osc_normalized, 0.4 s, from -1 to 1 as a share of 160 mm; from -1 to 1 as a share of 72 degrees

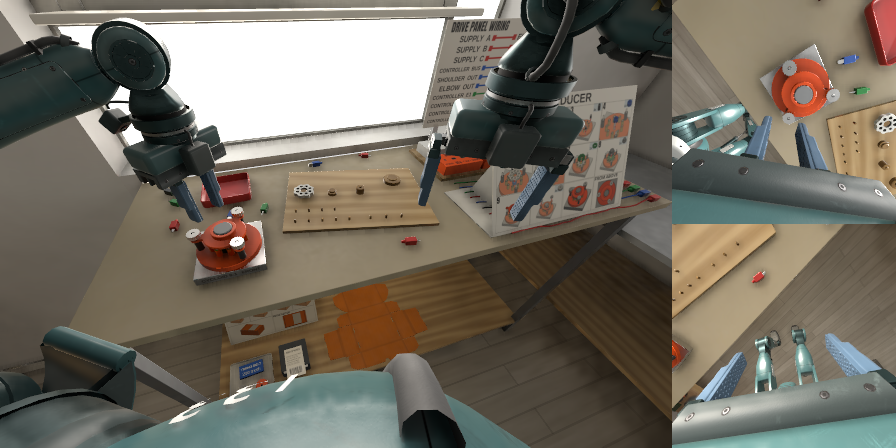R 408 -86 219, 0 0 -100, 0 -100 0, 110. L 358 313 167, -1 0 -100, 98 -20 -1, 34. Base. Camera 109 21 423, 71 19 -68, 26 -97 0

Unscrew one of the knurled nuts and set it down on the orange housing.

[0.000, 0.000, 0.000, 0.000, 0.000, 0.000, -1.00, 0.001, 0.232, -0.051, -0.001, 0.002, -0.549, 0.39, 0.000, 0.000, 0.000]
